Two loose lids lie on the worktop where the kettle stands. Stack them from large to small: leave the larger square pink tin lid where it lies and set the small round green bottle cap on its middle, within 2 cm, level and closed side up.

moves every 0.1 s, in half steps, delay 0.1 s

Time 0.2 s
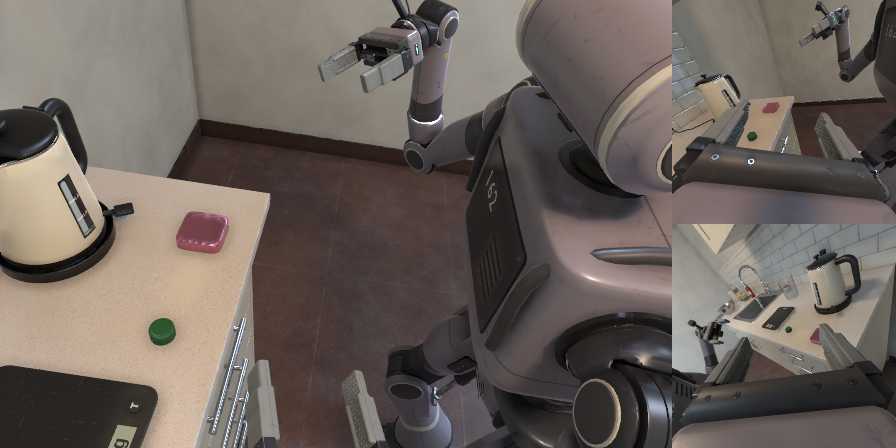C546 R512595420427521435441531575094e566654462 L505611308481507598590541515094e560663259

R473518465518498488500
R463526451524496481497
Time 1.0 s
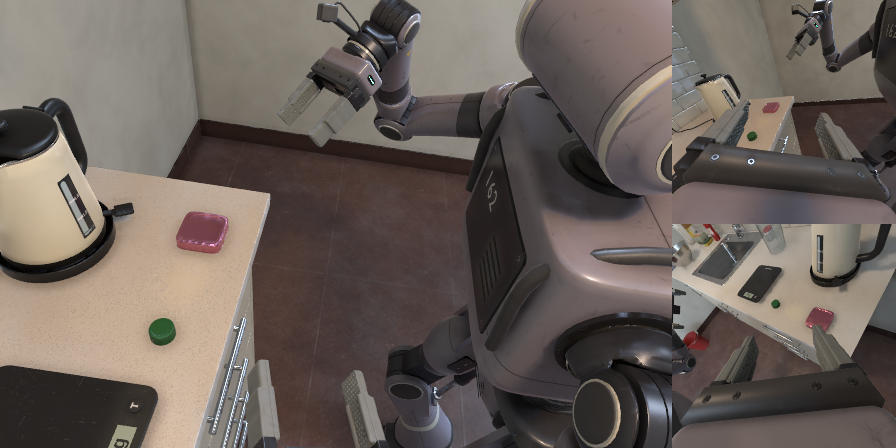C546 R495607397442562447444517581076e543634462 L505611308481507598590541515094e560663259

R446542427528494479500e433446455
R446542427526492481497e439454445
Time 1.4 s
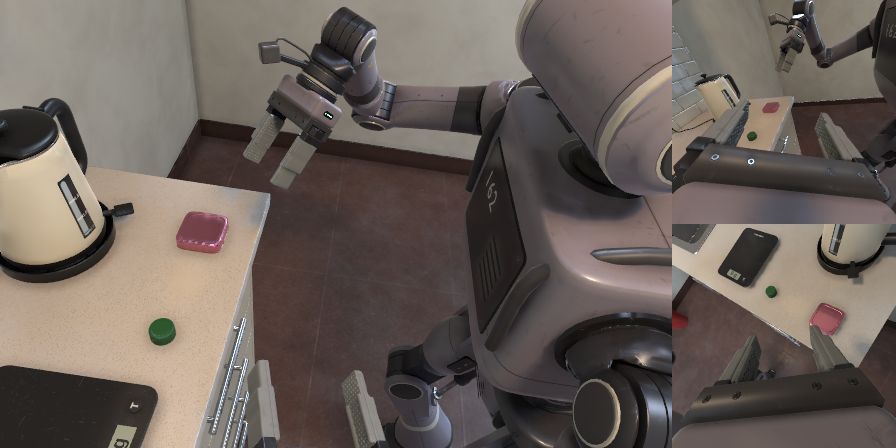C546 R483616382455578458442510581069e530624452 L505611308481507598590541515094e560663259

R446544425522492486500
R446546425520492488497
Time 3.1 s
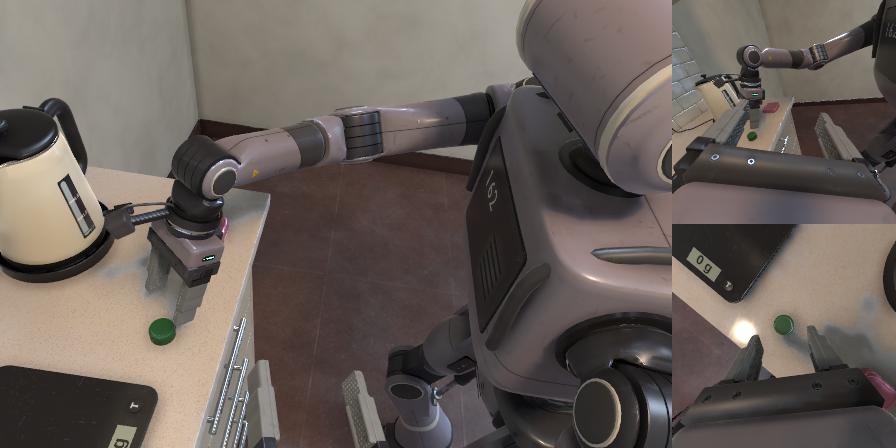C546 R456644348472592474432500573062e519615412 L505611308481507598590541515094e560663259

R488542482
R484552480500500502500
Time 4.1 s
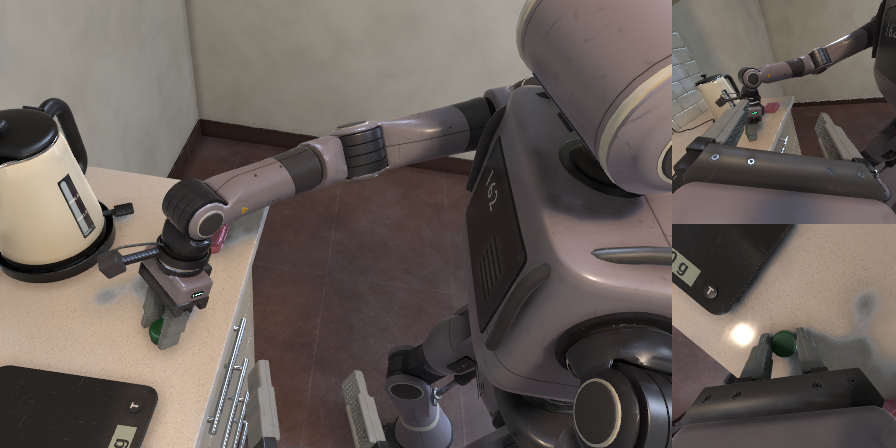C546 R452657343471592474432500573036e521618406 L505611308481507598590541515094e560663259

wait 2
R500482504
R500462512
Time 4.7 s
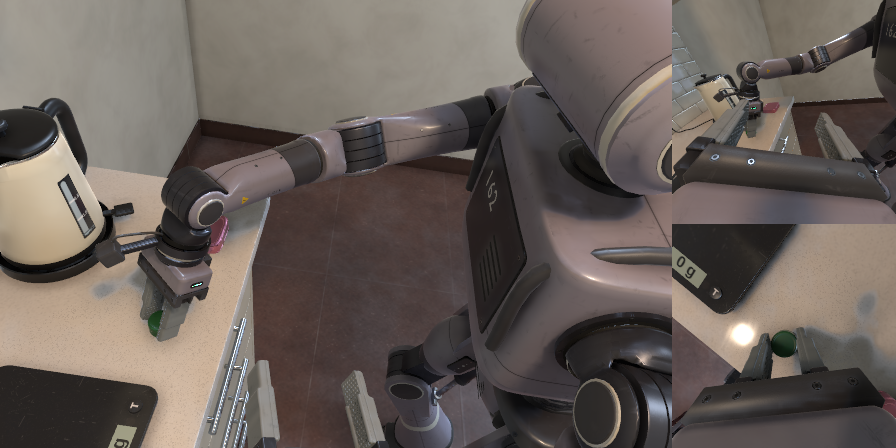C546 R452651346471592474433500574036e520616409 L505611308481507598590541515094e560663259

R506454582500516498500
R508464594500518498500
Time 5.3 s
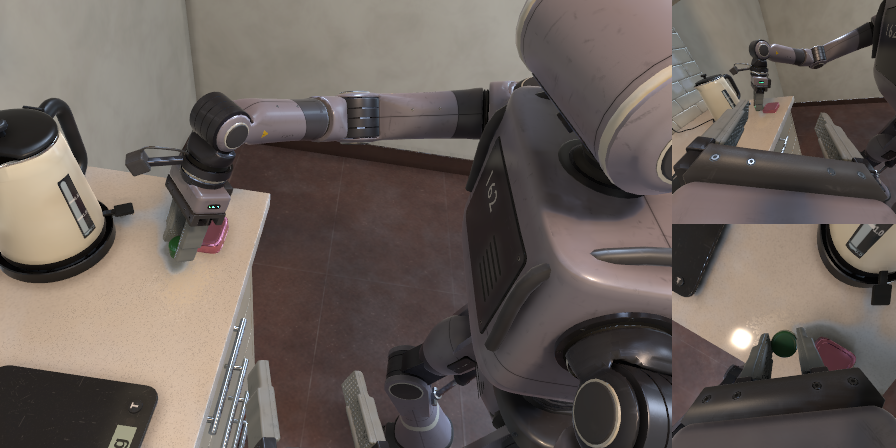C546 R455642374467592479446500584036e521618430 L505611308481507598590541515094e560663259

R510520590502518498500e525524559
R508526572500514498500e525526545
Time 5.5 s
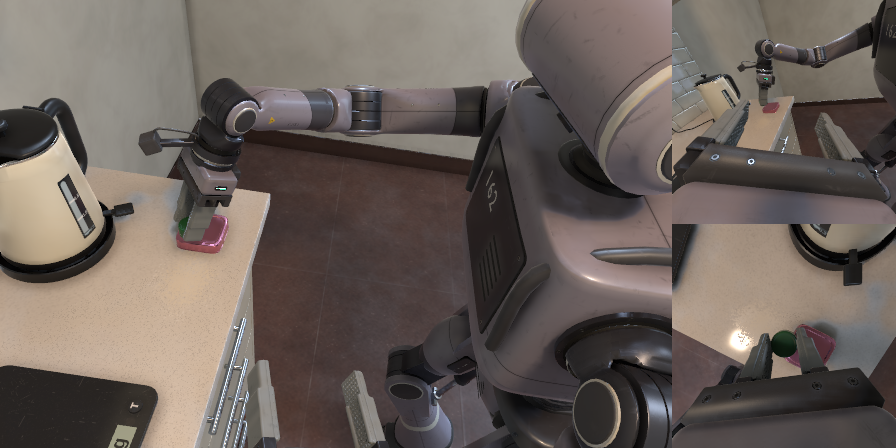C546 R456644386466592482453500588036e525621441 L505611308481507598590541515094e560663259

R505530548500508498500
R503530528
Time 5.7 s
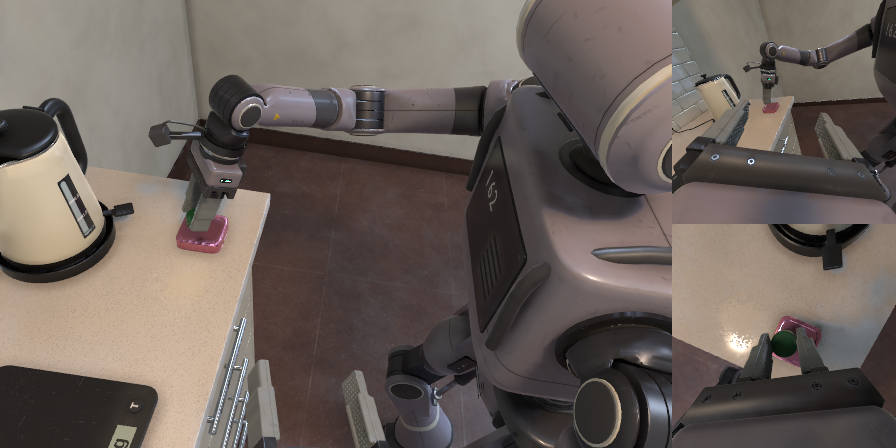C546 R457647392466592483456501590035e527624445 L505611308481507598590541515094e560663259

R502520510
hold
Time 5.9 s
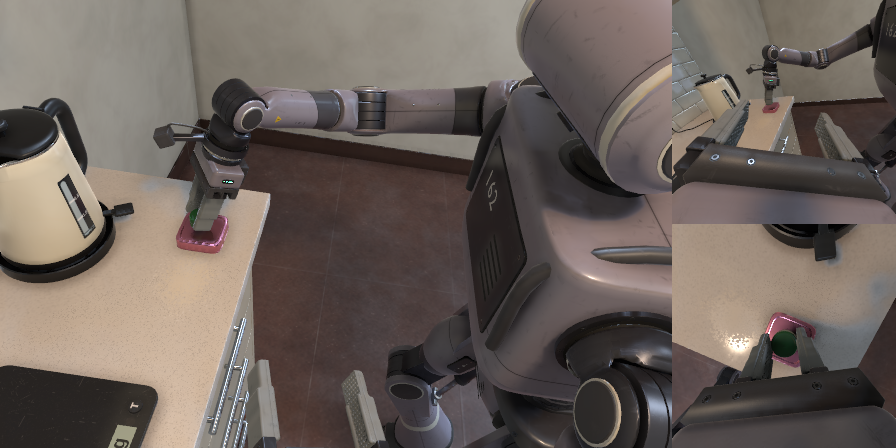C546 R457649393466592483457500590035e528625446 L505611308481507598590541515094e560663259

hold
hold
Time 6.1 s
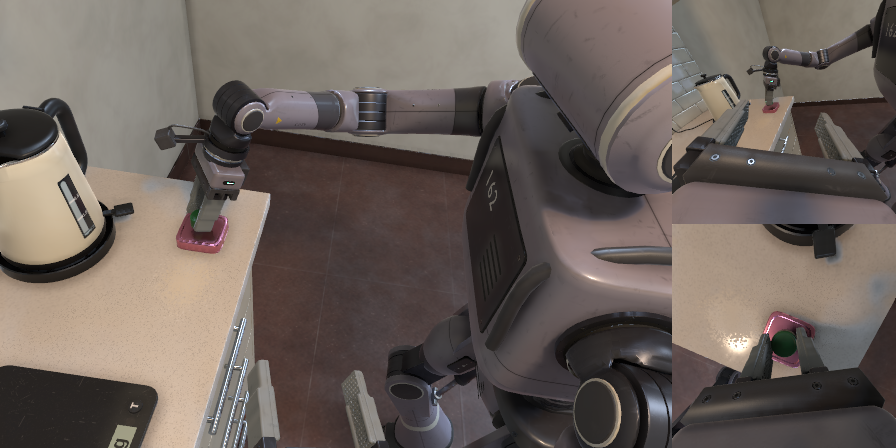C546 R457650393466592483457500590035e528625446 L505611308481507598590541515094e560663259

R498506500500502502500
R496514500
R498516500
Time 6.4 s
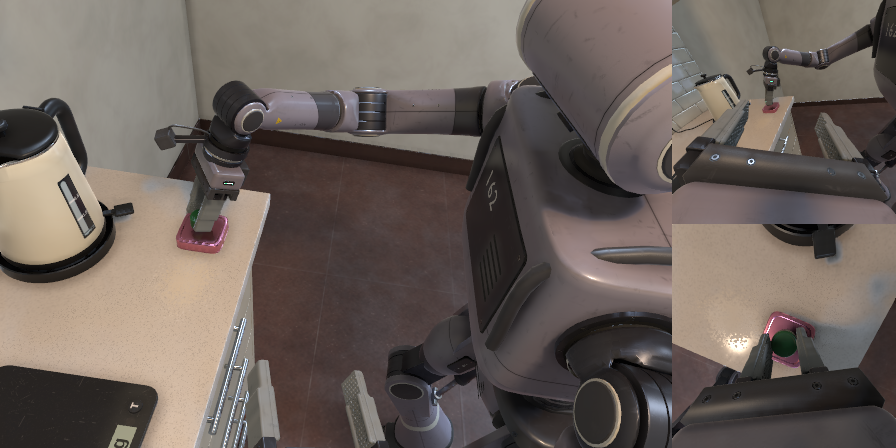C546 R457650393465592484457500590035e528626446 L505611308481507598590541515094e560663259

R498512500
R500510500
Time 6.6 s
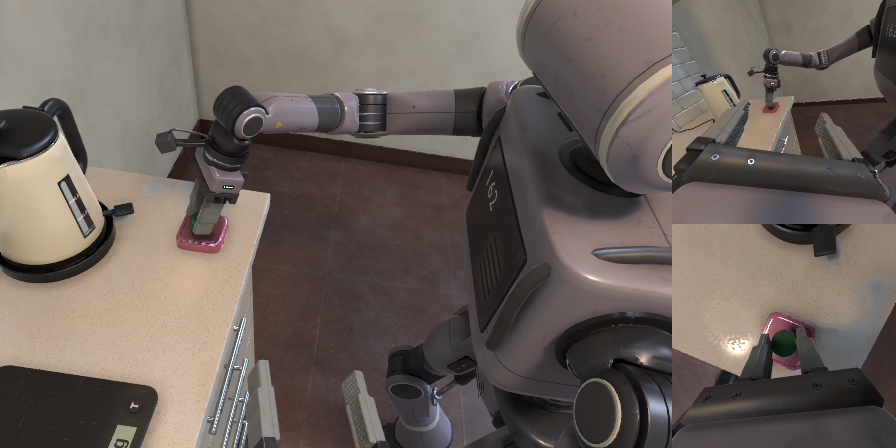C546 R457652393465592483457500590035e528626446 L505611308481507598590541515094e560663259

R500508502
hold
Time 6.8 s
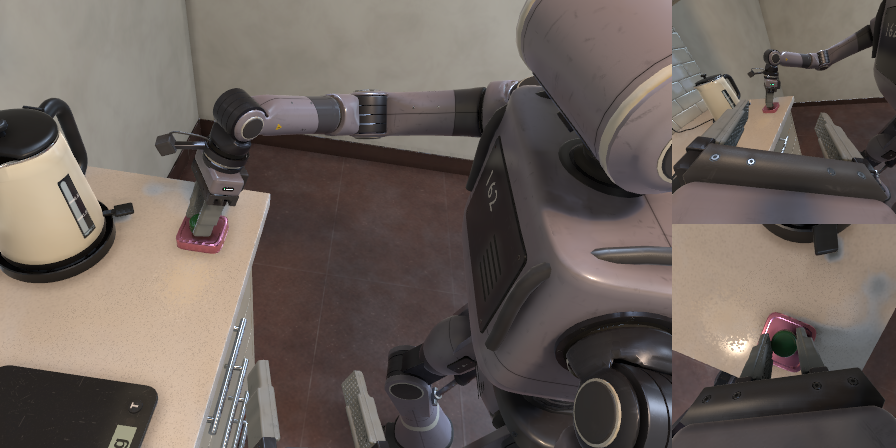C546 R457653393465592483457500590035e529627446 L505611308481507598590541515094e560663259

hold
hold
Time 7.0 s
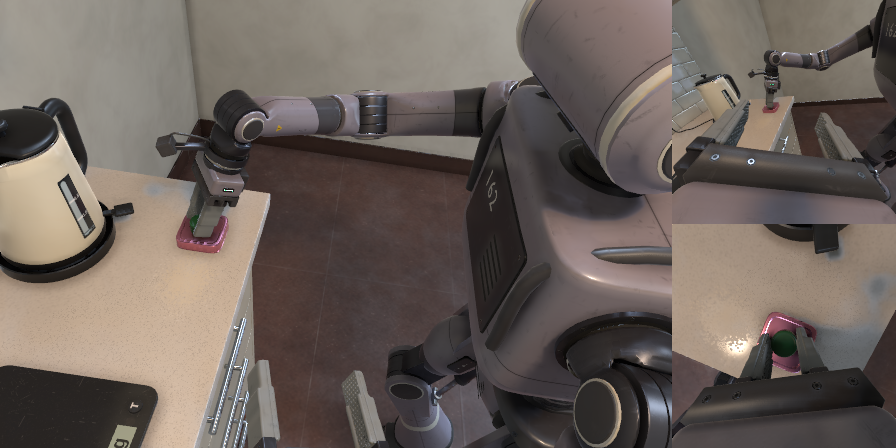C546 R457653393465592483457500590035e529627446 L505611308481507598590541515094e560663259

R500504500
R500508500
R500500500
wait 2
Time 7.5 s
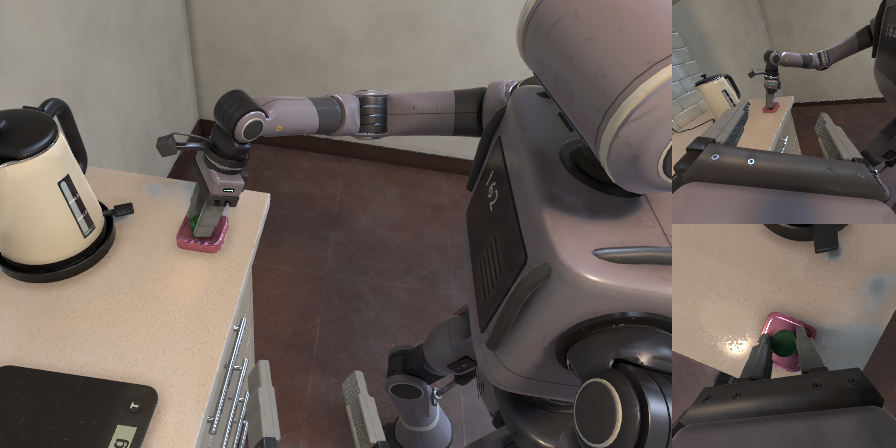C546 R457653393465592484457500590035e529627446 L505611308481507598590541515094e560663259

hold
hold
hold
R500500500500500500516
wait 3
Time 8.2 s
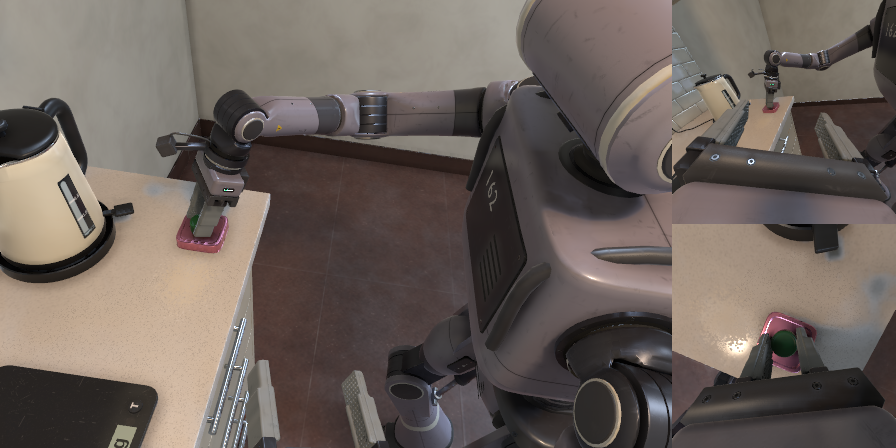C546 R457653393465592484457500590040e529627446 L505611308481507598590541515094e560663259

hold
hold
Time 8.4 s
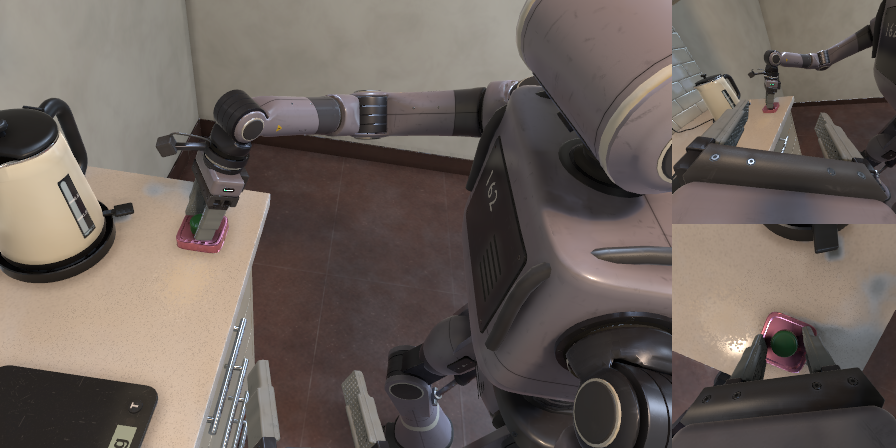C546 R457653393465592484457500590051e529627446 L505611308481507598590541515094e560663259

R500498500500502500521
R500482500
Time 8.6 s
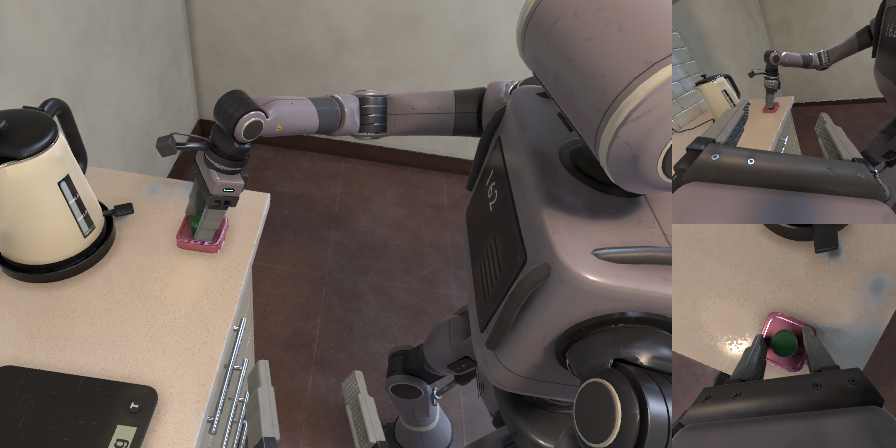C546 R457653394465592484458500591072e529627446 L505611308481507598590541515094e560663259

R502460500500500500522
R506438502
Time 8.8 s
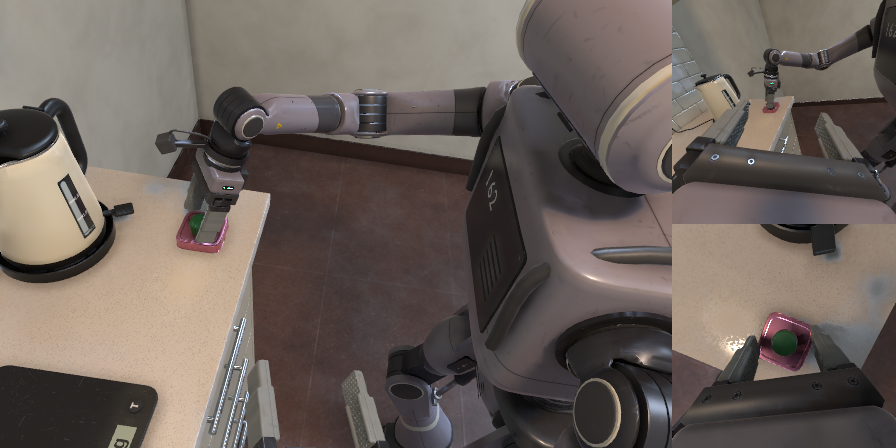C546 R457649394465592484458500591094e528625446 L505611308481507598590541515094e560663259

R512422506
R518414510
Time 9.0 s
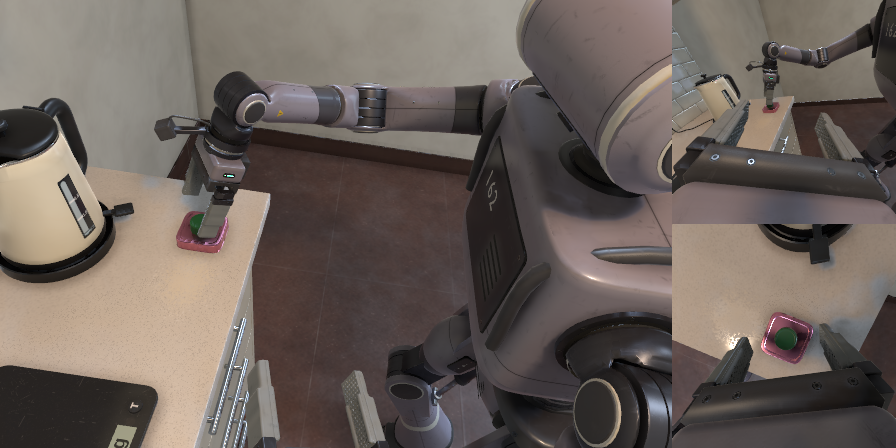C546 R458644394465592484458500591094e527623447 L505611308481507598590541515094e560663259

R522416512
R522432512
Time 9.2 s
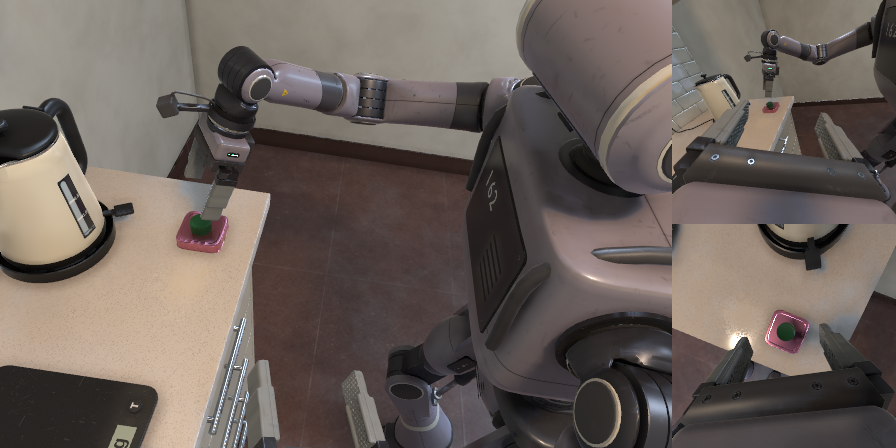C546 R461632395465592484458500591094e526617448 L505611308481507598590541515094e560663259

R518450510
R510474504
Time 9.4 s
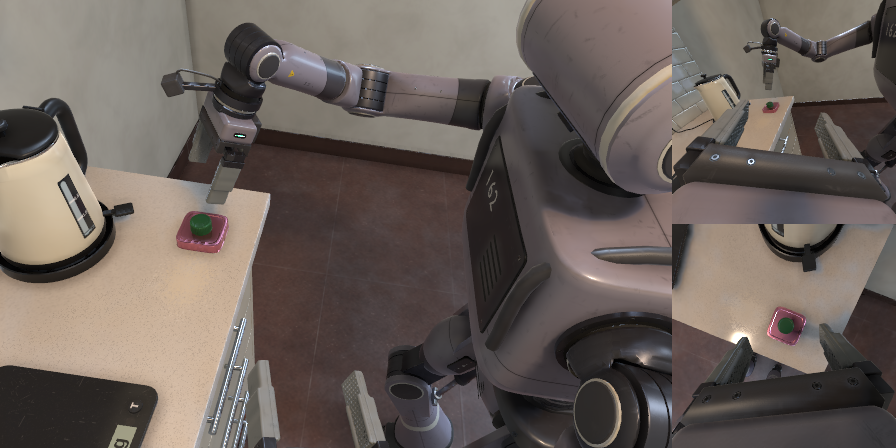C546 R462628396465592484458500591094e526616449 L505611308481507598590541515094e560663259

hold
hold
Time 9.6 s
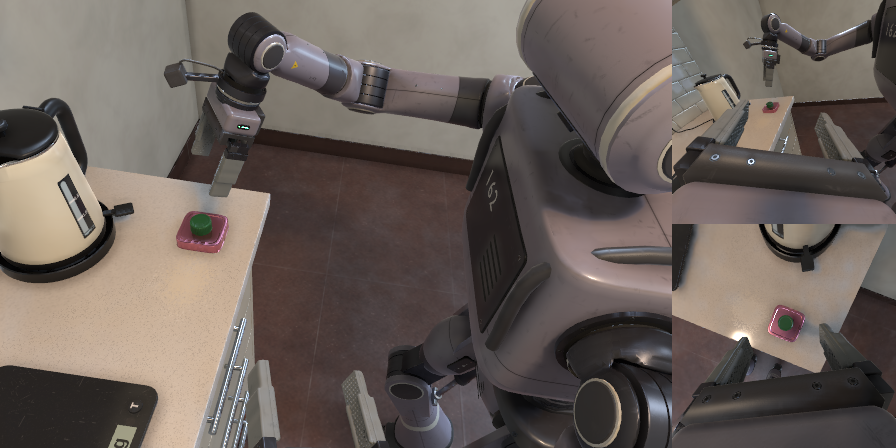C546 R463626396465592484458500591094e526614449 L505611308481507598590541515094e560663259

hold
hold
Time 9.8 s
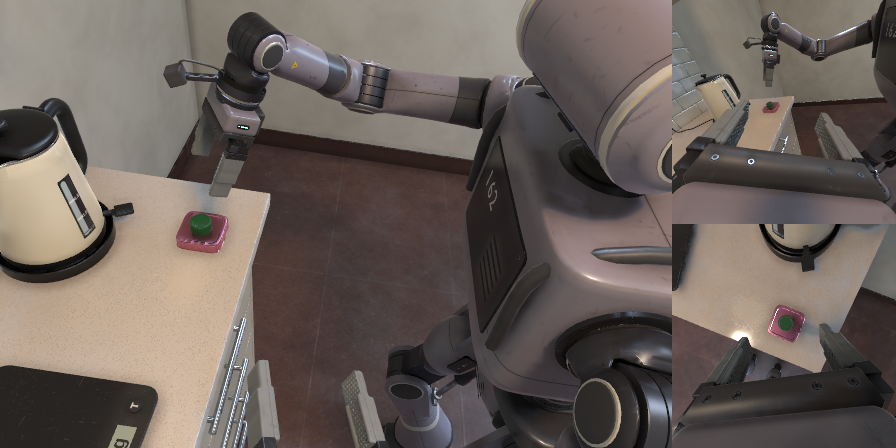C546 R463626396465592484458500591094e526614449 L505611308481507598590541515094e560663259

hold
hold
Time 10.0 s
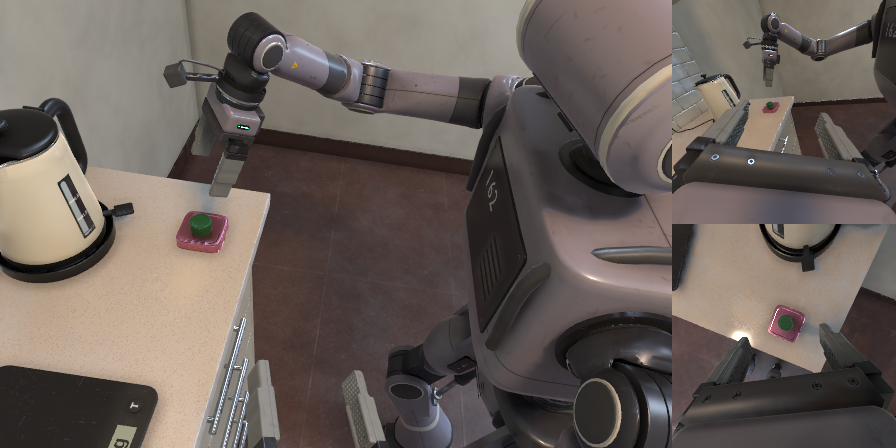C546 R463626396465592484458500591094e526614449 L505611308481507598590541515094e560663259

hold
hold
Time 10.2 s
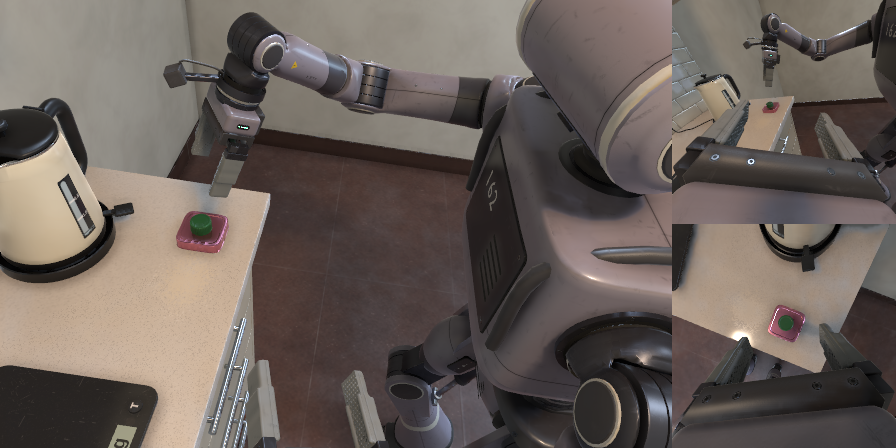C546 R463626396465592484458500591094e526614449 L505611308481507598590541515094e560663259

hold
hold
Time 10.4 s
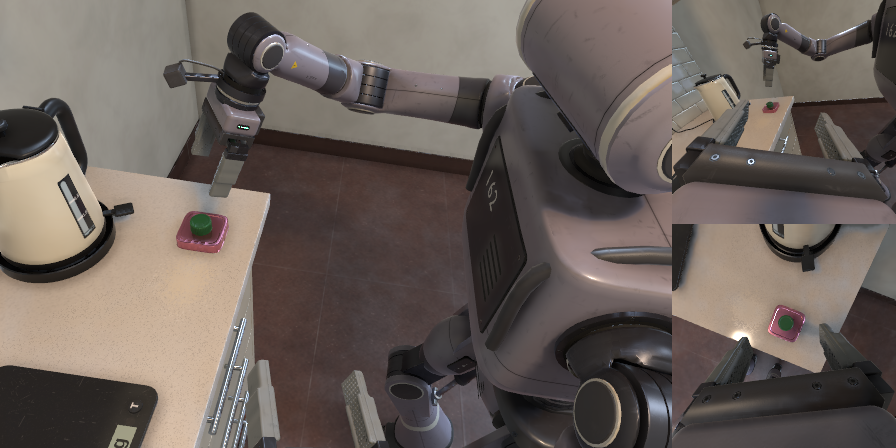C546 R463626396465592484458500591094e526614449 L505611308481507598590541515094e560663259

done
